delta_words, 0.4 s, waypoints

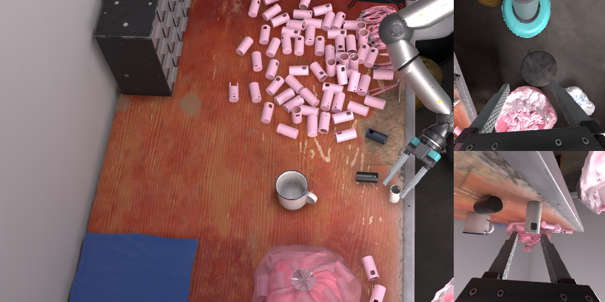R 244 1650 745, -65 40 -64, 71 2 -71, 45. L 660 1488 843, 0 100 0, 99 0 -13, 80. Camera 1720, -11 88 47, 99 12 0

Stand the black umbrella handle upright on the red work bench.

R left 20 up 16 away 12 tipaway 12 cw 10 tipright 23 open 5 L right 0
